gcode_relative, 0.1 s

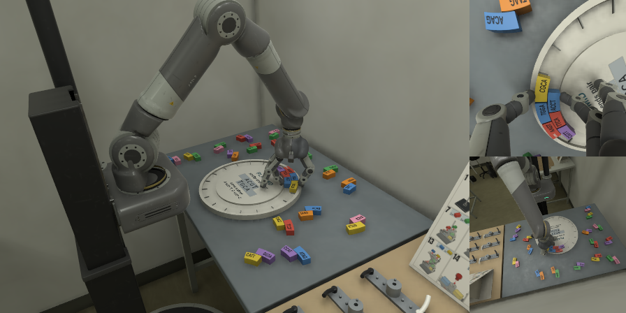R 550 -3 44, -2 2 -100, -77 64 3, 45, tips 0 -36 176, 30 94 176, 0 33 178, -30 94 177. Base. Camera -64 -889 720, 37 80 -47, 88 -46 -9

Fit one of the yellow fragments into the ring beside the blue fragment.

G91 G1 X0.1 Y0.0 Z0.4 A0.0 B0.0 C0.0 S50.6
M100 (thumb) 0.0 -1.4 0.1
M100 (middle) 0.0 1.6 0.1
